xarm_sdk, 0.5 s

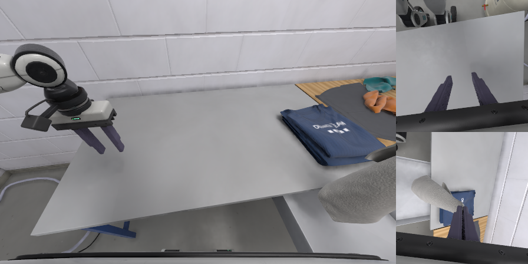R 292 -511 1273, 56 7 -83, 82 8 56, 3. L 399 286 969, 0 0 -100, -14 99 0, 50. Base. Head 0 48. Camera 149 0 1327, 67 0 -74, 0 -100 0
right.set_servo_cartesian([291.7, -511.3, 1272.5, 145.9, -0.8, 95.8])
right.set_gripper_position(17)
left.set_servo_cartesian([399.0, 285.6, 969.2, 179.9, -0.1, -171.9])
left.set_gripper_position(330)
base.move(0.0, 0.0, 0.0)
head.move(0.0, 48.0)

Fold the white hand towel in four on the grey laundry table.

right.set_servo_cartesian([333.8, -435.5, 1319.8, 135.8, -0.9, 103.8])
right.set_gripper_position(10)
left.set_servo_cartesian([399.2, 285.6, 969.2, 179.9, -0.1, -172.0])
base.move(0.0, 0.1, 0.0)
